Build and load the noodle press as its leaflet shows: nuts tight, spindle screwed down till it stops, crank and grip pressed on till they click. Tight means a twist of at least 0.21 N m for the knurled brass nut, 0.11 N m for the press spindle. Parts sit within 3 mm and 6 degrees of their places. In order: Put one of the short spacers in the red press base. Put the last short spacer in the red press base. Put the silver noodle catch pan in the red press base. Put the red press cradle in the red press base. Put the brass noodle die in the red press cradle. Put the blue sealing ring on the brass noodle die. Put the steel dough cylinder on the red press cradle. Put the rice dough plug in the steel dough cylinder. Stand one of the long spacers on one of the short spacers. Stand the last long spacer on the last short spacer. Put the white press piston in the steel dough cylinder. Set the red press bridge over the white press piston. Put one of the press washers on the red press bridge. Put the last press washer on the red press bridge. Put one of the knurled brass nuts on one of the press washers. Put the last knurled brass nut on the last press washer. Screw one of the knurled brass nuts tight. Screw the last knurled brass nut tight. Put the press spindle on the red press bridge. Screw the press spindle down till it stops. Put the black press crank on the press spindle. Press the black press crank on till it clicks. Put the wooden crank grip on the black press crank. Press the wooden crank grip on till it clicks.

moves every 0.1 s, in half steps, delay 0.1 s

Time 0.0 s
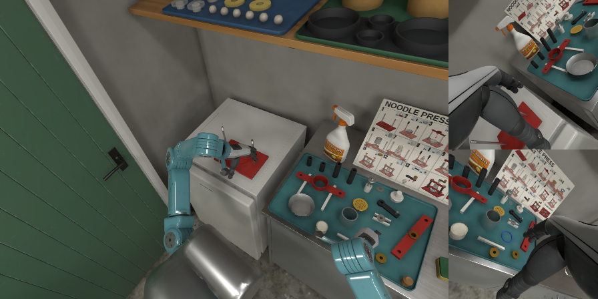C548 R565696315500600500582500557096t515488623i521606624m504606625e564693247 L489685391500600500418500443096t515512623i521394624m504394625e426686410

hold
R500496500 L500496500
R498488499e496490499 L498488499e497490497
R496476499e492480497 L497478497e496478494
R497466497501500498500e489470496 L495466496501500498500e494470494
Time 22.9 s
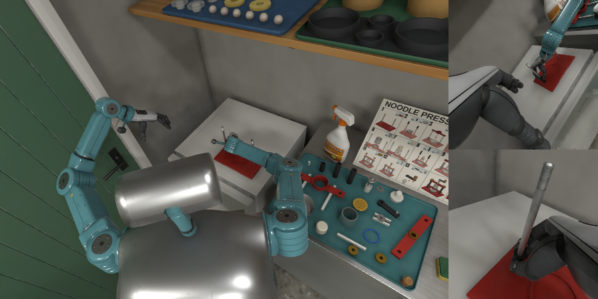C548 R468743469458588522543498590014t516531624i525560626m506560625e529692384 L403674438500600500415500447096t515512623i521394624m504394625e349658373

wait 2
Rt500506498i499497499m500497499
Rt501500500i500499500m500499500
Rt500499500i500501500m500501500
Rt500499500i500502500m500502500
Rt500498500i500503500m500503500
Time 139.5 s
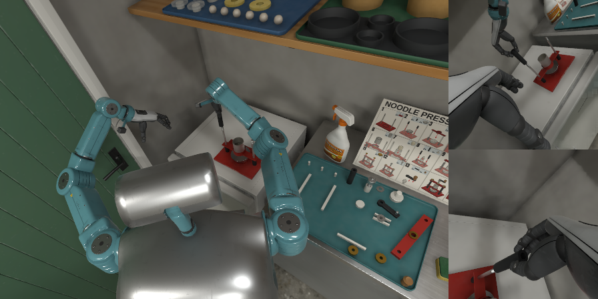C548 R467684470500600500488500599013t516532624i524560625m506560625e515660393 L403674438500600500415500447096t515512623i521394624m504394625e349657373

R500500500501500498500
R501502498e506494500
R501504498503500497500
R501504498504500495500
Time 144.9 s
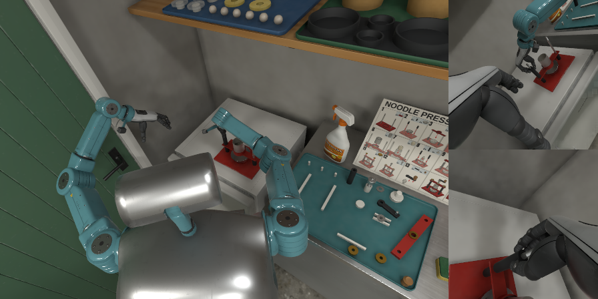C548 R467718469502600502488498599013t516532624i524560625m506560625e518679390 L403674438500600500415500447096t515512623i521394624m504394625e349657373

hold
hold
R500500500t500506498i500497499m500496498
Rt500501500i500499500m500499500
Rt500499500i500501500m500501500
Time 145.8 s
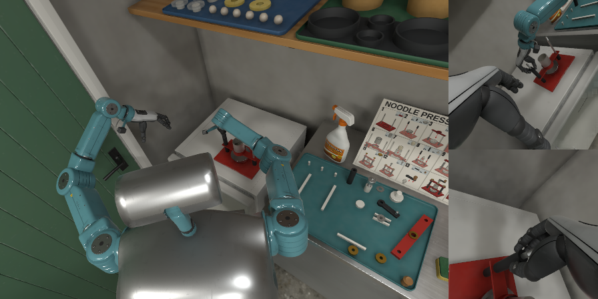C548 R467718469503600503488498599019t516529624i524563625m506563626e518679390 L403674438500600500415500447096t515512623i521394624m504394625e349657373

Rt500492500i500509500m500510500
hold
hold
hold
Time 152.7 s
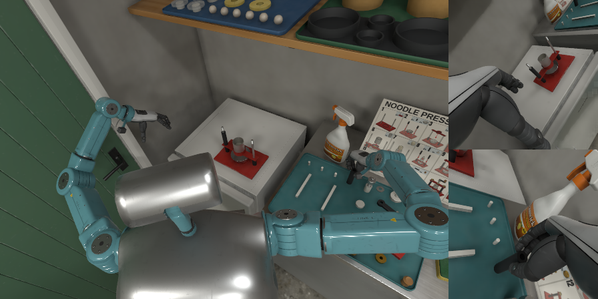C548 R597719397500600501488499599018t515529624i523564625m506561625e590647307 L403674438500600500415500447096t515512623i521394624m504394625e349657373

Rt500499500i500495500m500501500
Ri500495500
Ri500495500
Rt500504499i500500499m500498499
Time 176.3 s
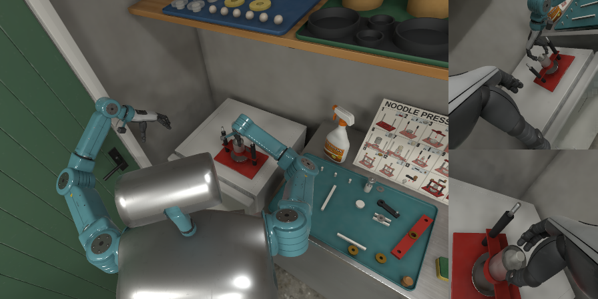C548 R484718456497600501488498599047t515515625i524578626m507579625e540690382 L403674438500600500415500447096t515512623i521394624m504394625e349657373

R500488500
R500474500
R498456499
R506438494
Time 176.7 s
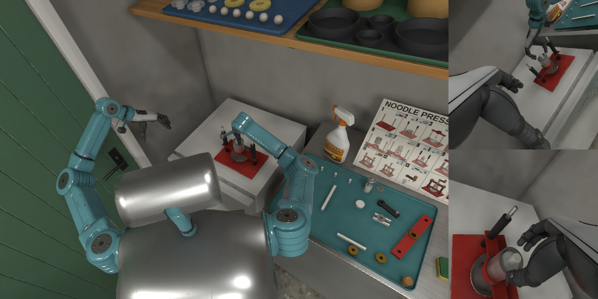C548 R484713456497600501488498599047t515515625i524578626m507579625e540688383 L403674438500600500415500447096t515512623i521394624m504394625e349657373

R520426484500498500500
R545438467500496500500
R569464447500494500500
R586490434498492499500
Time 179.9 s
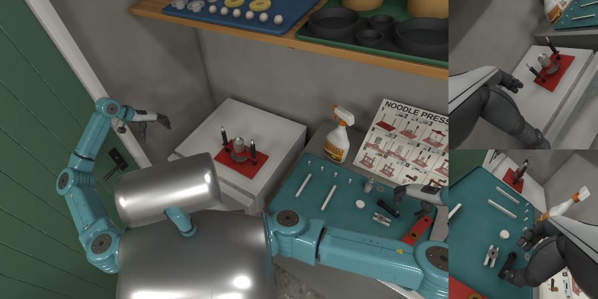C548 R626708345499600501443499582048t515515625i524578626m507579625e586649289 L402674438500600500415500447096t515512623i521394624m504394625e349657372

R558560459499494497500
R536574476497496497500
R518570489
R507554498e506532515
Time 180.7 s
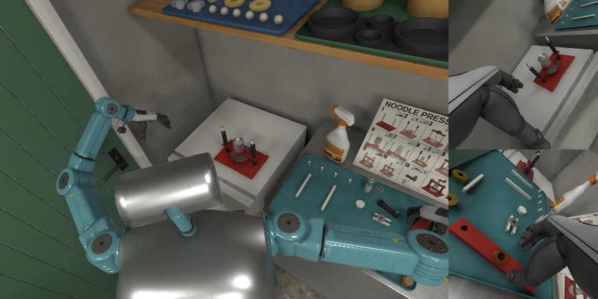C548 R634727339500600500440500580048t515515625i524578626m507579625e589660298 L403674438500600500415500447096t515512623i521394624m504394625e349657373

hold
R496502499
R492506497
R488512492
R485518489
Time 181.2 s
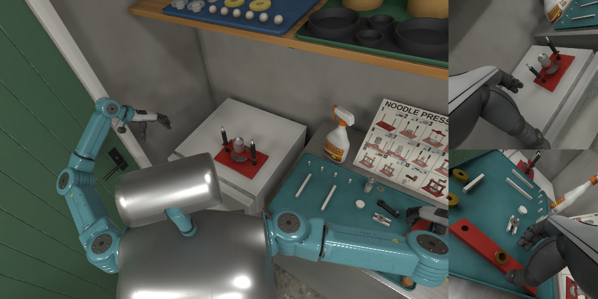C548 R633728339500600500440500580048t515515625i524578626m507579625e589660296 L403674438500600500415500447096t515512623i521394624m504394625e349657373

R484524490
R486528491
R492530493498500499500
R497528497e500518500
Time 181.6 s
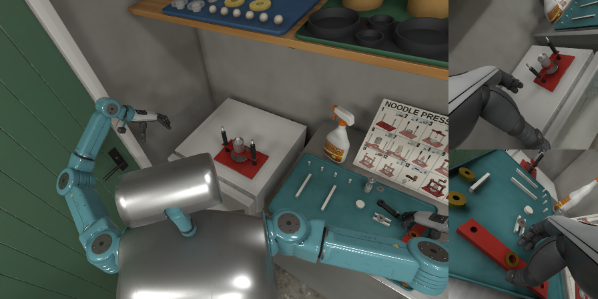C548 R630733337500600500440500580048t515515625i524578626m507579625e588662293 L403674438500600500415500447096t515512623i521394624m504394625e349658373

R500520500e500524500
R500512500
R498506499
hold
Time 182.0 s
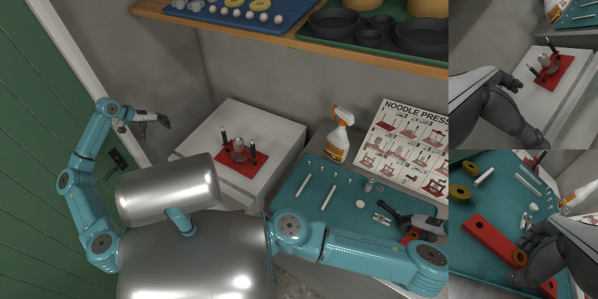C548 R630737336501600500440501580048t515515625i524578626m507579625e587665293 L403674438500600500415500447096t515512623i521394624m504394625e349657373

hold
hold
Rt500507500i499494500m500495500
hold
Ri500494500
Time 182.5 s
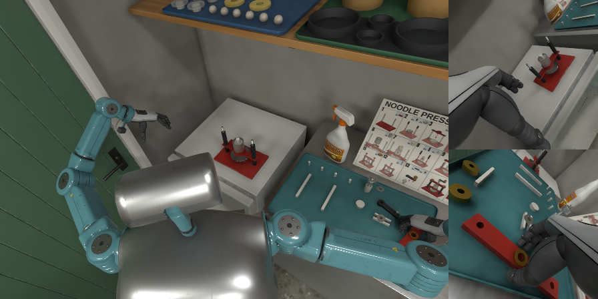C548 R630737336501600500440501580037t515521625i524573626m507574625e587665293 L403674438500600500415500447096t515512623i521394624m504394625e349657373

Rt500505500i500494500m500495500
Rt500504500i500494500
Rt500504500i500494500m500495500
Rt500499500m500495501
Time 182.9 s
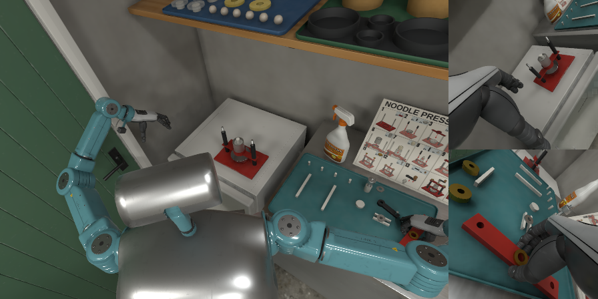C548 R630737336501600500440501580030t515524625i524568626m506570625e587665293 L403674438500600500415500447096t515512623i521394624m504394625e349657373

Ri500499499m500495500
Rm500498500
Rt501512497i499493498m500497498
Rt502521495i499488498m499492497
Rt502527492i498485496m499489495
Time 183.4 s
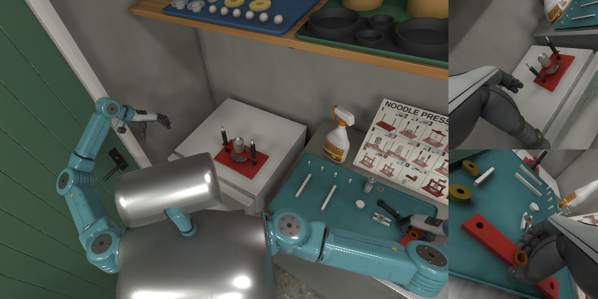C548 R630737336501600500440501580028t515524624i524567625m507567625e587665293 L403674438500600500415500447096t515512623i521394624m504394625e349657373

R500496500
R500490500m500489495
R502476501m500489496
R500458500
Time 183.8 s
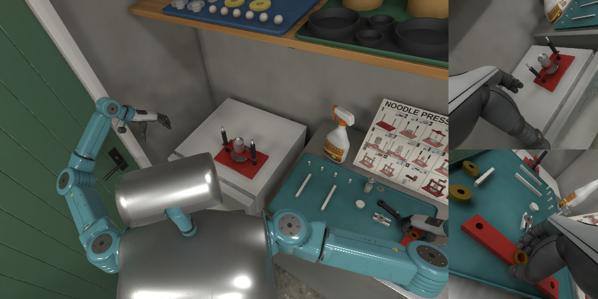C548 R630735336501600499440501580026t514525624i524566626m507567625e587664292 L403674438500600500415500447096t515512623i521394624m504394625e349657373

R498440499
R497418501
R496402507
R487392514502504501500
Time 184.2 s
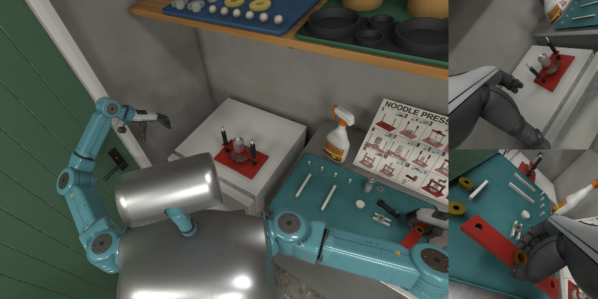C548 R630720337501600499440501580026t514525624i524566626m507567625e586658288 L403674438500600500415500447096t515512623i521394624m504394625e349657373

R469400530502508501500
R447420552500514500500
R430448569499518502500
R422472579501522503500
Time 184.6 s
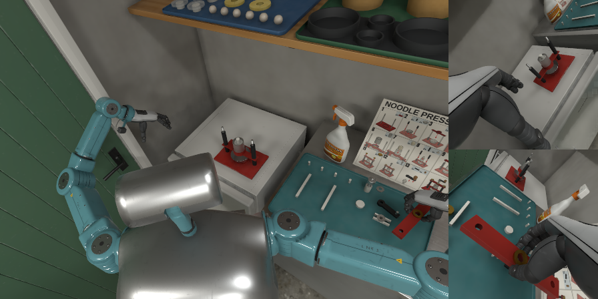C548 R620704346501600499448501585026t514525624i524566626m507567625e583651282 L403674438500600500415500447096t515512623i521394624m504394625e349657373

R419488582502524501500
R417494584502522501500e493474496
R417494584502522501500
R417494584502524501500
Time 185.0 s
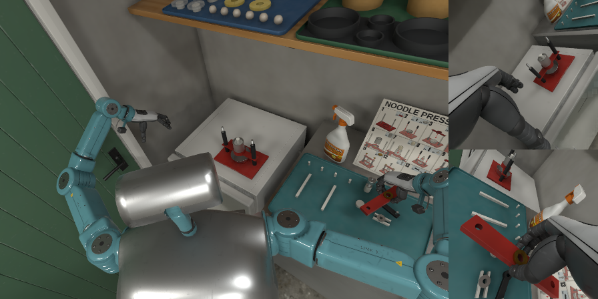C548 R603702363500600499462501593026t514525624i524566626m507567625e581646281 L403674438500600500415500447096t515512623i521394624m504394625e349657373

R417492584502524501500
R417492584502522501500
R417492584502522501500t504525492
R415494583502524501500
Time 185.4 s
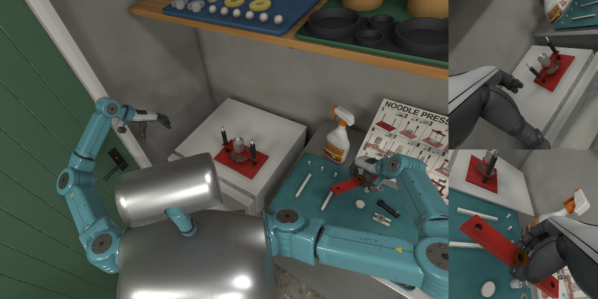C548 R586702381500600499478502598026t514525624i524566626m507567625e583638289 L403674438500600500415500447096t515512623i521394624m504394625e349657373

R412492580502524501500
R410492579502522501500
R410492579502522501500
R410492577502524501500e530556593
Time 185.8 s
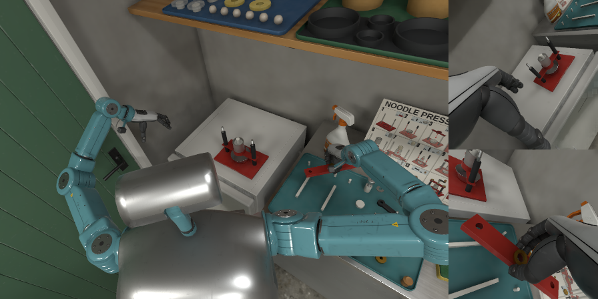C548 R567701397500600498494502600026t515525624i524566626m507567625e587636306 L403674438500600500415500447096t515512623i521394624m504394625e349657373

R411492575502524501500e530598605
R414490574502524501500
R414490572502524501500e493658639
R410490571502524501500e462648648
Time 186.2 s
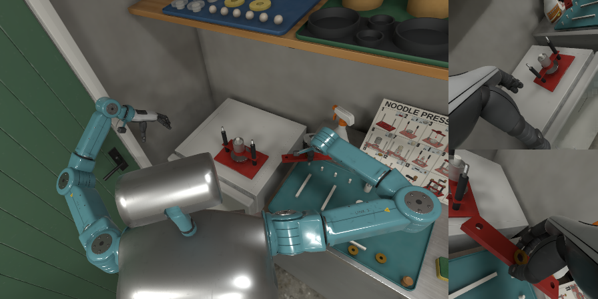C548 R549701412500600498511502599026t515525624i524566626m507567625e590662330 L403674438500600500415500447096t515512623i521394624m504394625e349657373

R404488571502524501500e436608651
R401490568500524500500e420572642
R401490568501524498500e411544630
R402492566501522498500
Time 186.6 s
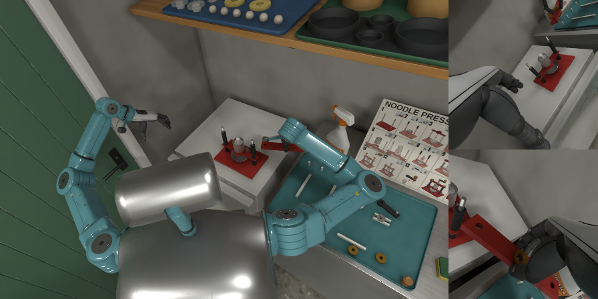C548 R529699427499600499529501596026t515525624i524566626m507567625e575680360 L403674438500600500415500447096t515512623i521394624m504394625e349657373

R400492563501522498500
R400492563501522498500e402488589
R400492563502524501500e401474578
R402490564502524501500e395474568
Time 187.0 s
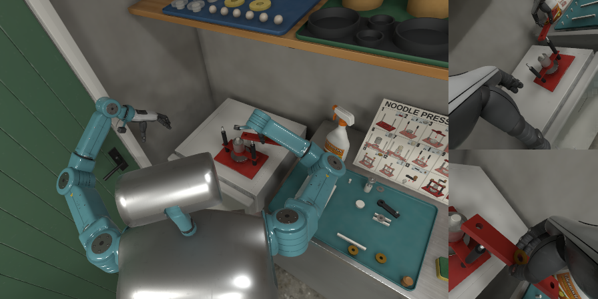C548 R509699440499600499545501589026t515525624i524566626m507567625e553679380 L403674438500600500415500447096t515512623i521394624m504394625e349657373

R405492563502522501500e387478559
R410492560503520499500e389476547
R421496551501518498500e398476533
R438502540500514500500e419476521
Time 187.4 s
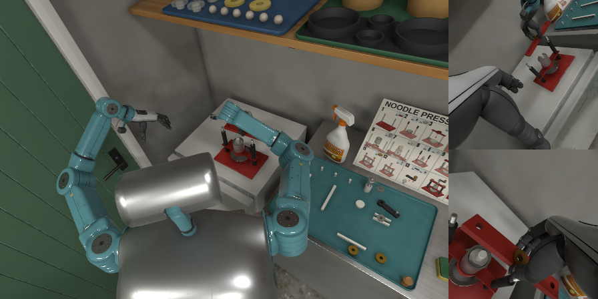C548 R488698454500600499559501581026t515525624i524566626m507567625e530674390 L402674438500600500415500447096t515512623i521394624m504394625e349657373

R457508528502510501500e450480510
R478514516e479488506
R494512506502502501500e497496501
Re504498499
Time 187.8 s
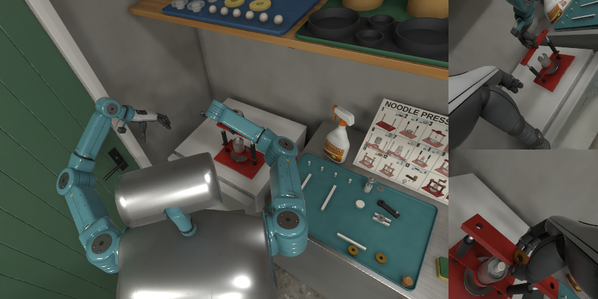C548 R484701457500600499562501578026t515525624i524566626m507567625e523672392 L403674438500600500415500447096t515512623i521394624m504394625e349658373

hold
Ri498485495m499490496
R500496500
hold
hold
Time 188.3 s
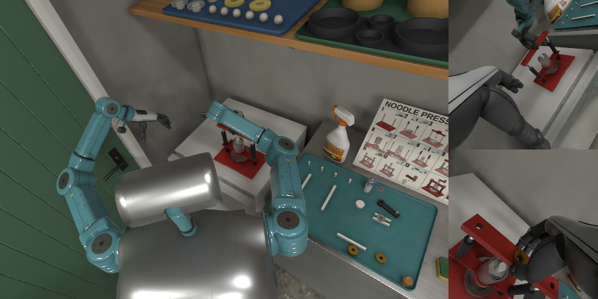C548 R484701457499600500562501578026t515525624i524566626m506567625e524671391 L403674438500600500415500447096t515512623i521394624m504394625e349657373

R498498499502500501500
R498498499503500499500
R501500498504500499500
R501502498
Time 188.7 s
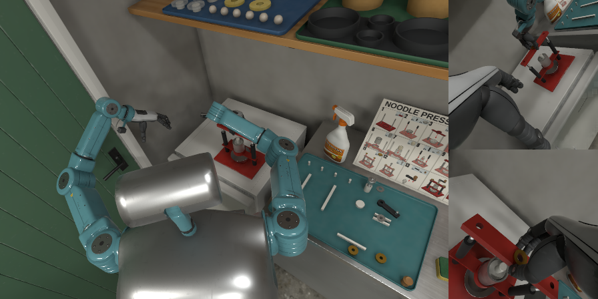C548 R484702457500600501562499578026t515525624i524566626m506567625e524672391 L403674438500600500415500447096t515512623i521394624m504394625e349657373

R501506498
R498508499
R498508499
R500506500
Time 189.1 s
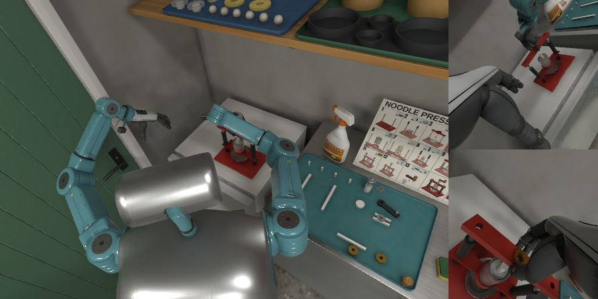C548 R484704457499600502562499578026t515525624i524566626m506567625e524674391 L403674438500600500415500447096t515512623i521394624m504394625e349657373

R500504500
hold
R501498498
hold
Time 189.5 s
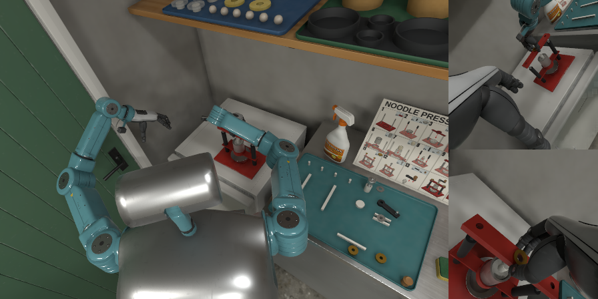C548 R484705457499600502562499578026t515525624i524566626m506567625e524674391 L403674438500600500415500447096t515512623i521394624m504394625e349657373

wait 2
R500500500
R500506500
R500516500
R499522497
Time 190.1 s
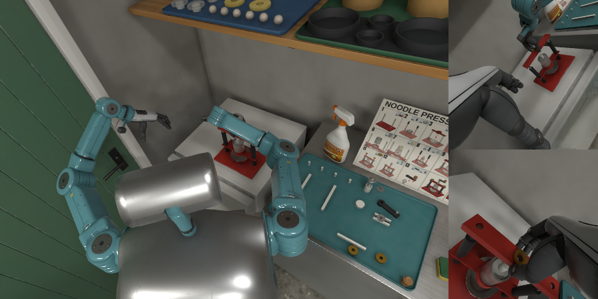C548 R484707457499600502562499578026t515525624i524566626m506567625e524675391 L403674438500600500415500447096t515512623i521394624m504394625e349657373

R499520497
R500512500
R500508500
R500506500
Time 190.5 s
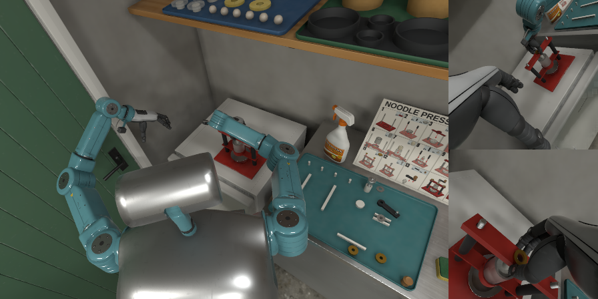C548 R484711457499600502562499578026t515525624i524566626m506567625e524678390 L403674438500600500415500447096t515512623i521394624m504394625e349657373

R500502500
hold
hold
R501500498t501513497i499492498m500495499
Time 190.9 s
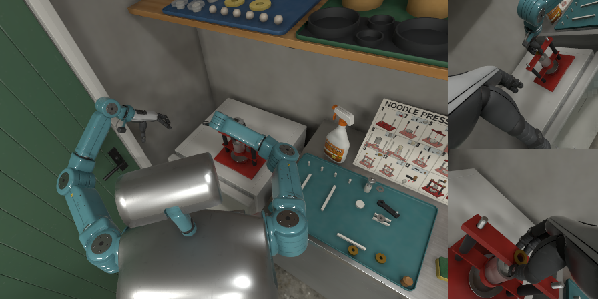C548 R484713457499600502562499578026t515525624i524566626m506567625e524678390 L403674438500600500415500447096t515512623i521394624m504394625e349657373

Rt500499500i500499500m500499500
Ri500501500m500501500
Rt500499500i500502500m500502500
Rt500499500i500502500
Rt500498500i500502500m500503500
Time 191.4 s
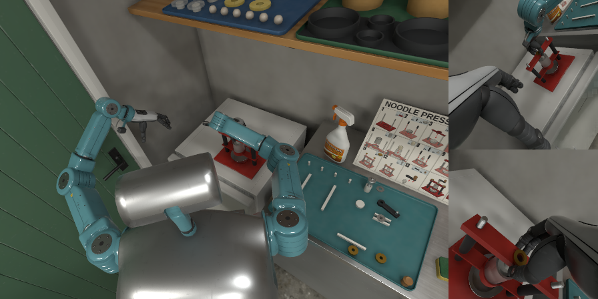C548 R484712457499600502562499578031t515523625i524569626m506569626e525678390 L403674438500600500415500447096t515512623i521394624m504394625e349657373

R500500500t500494500i500507500m500506500
Rt500495500
Rt500497500
hold
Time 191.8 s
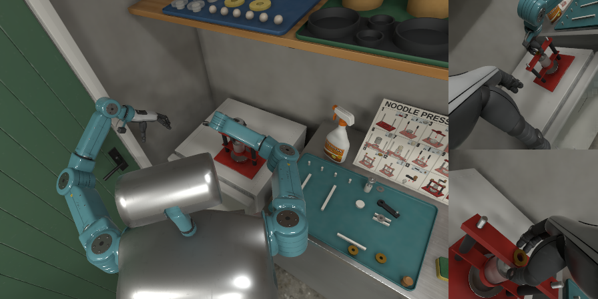C548 R484712457499600502562499578042t515518625i524576626m506575626e525678390 L403674438500600500415500447096t515512623i521394624m504394625e349657373

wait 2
R500496500
R500490500t500501500
R500480500
R500470500
R500468500
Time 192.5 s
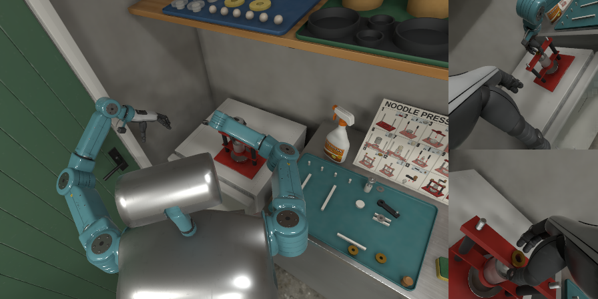C548 R484710457499600502562499578042t515518625i524576626m506575626e524676390 L403674438500600500415500447096t515512623i521394624m504394625e349657373

R500474500
R500484500
hold
hold
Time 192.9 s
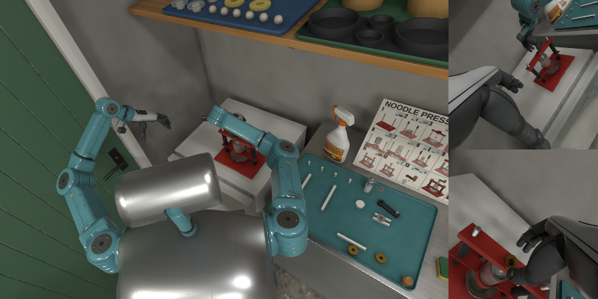C548 R484705457499600502562499578041t515519625i524576626m506575626e524675391 L403674438500600500415500447096t515512623i521394624m504394625e349657373

hold
Rt500499500i499501500m500500499
Rt500493501i498509501m499491495
Rt500482501i496519501m498478480
Rt500474499i495524499m499471461
Rt500477498i494520497m501480457
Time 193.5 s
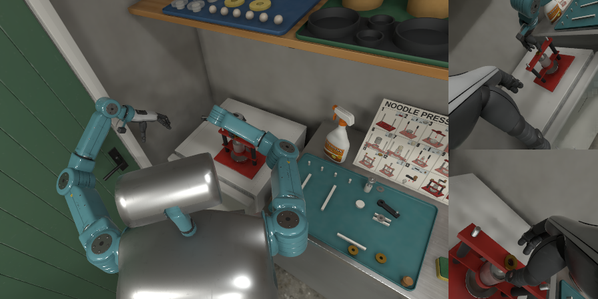C548 R484705457499600502562499578052t515507626i522590627m505558612e524675391 L403674438500600500415500447096t515512623i521394624m504394625e349657373

Rt500485497i494511496m501491474
hold
Rm500500495
Ri500503499
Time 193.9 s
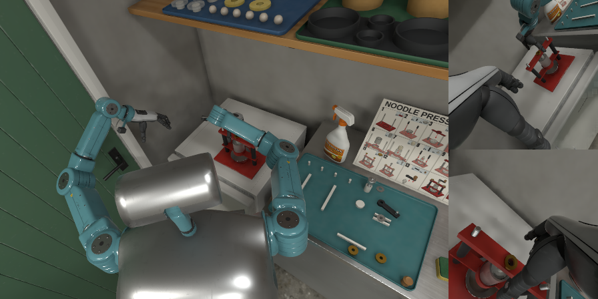C548 R484705457499600502562499578069t515488623i515602625m506543578e524675391 L403674438500600500415500447096t515512623i521394624m504394625e349657373

hold
hold
Ri500503499
hold
